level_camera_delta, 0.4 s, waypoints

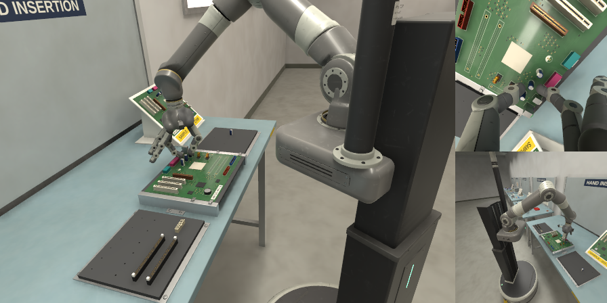R -189 494 1003, 6 100 0, -97 6 -22, 21, tips 0 -23 176, 30 119 162, 0 21 178, -30 123 158. Base. Camera 575, -3 45 89, 100 6 0

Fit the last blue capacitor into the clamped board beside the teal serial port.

R528471545500500501501t500500500i500506495m500501500r500501499 B500500500
